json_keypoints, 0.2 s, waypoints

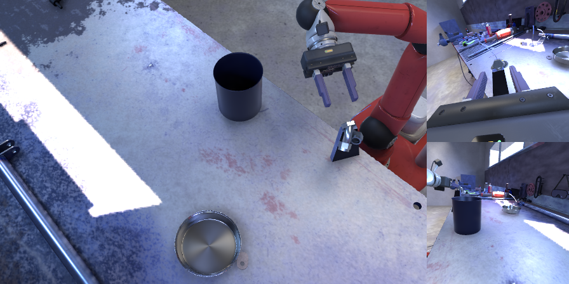R 335 -34 1060, 52 83 -21, 85 -53 0, 50. Camera 851 208 1823, -28 -41 -87, -73 68 -9
{"arm": {"points": [272.5, -133.7, 1084.7, 304.9, -15.5, 1059.7, 364.5, -52.7, 1059.8]}}

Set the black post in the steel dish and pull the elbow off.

{"arm": {"points": [281.1, -120.5, 1079.7, 313.6, -2.4, 1054.6, 373.1, -39.6, 1054.7]}}
